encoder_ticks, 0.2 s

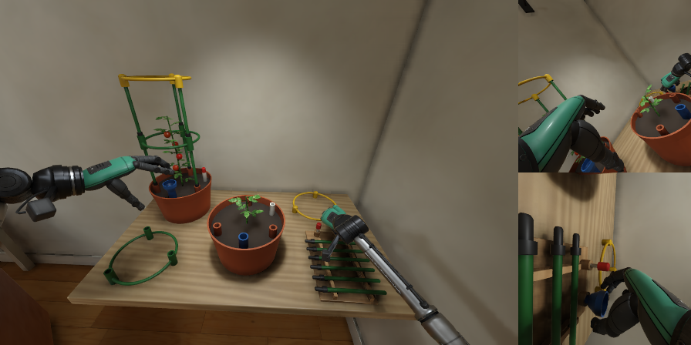R joints 34 30 -22 85 0 -52 -17, 661 -344 63, 33 -64 -70, 89 46 0, 55, tips 15 12 124, 24 82 125, 6 82 125, -10 40 66, -22 39 60. L joints 35 42 0 102 89 -61 -35, 587 229 307, 41 -45 -79, -54 59 -61, 96, tips 15 9 124, 21 -102 125, 4 -103 125, -12 -103 122, -27 -98 105. Torso joints 201. Base. Head -4 19. Camera 174 -7 575, 87 -7 -49, -7 -100 1
2432,2384,1799,3020,2051,1455,1854,55,15,12,124,24,82,125,6,82,125,-10,40,66,-22,39,60,2451,2525,2047,3213,3063,1351,1647,96,15,9,124,21,-102,125,4,-103,125,-12,-103,122,-27,-98,105,201,0,0,2048,2002,2263

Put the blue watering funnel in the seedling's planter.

2433,2384,1798,3011,2051,1464,1853,48,15,15,124,24,77,125,6,77,125,-10,40,67,-21,39,59,2451,2525,2047,3212,3064,1351,1647,96,15,9,124,21,-102,125,4,-102,126,-13,-103,122,-28,-101,104,201,0,0,2048,2001,2264
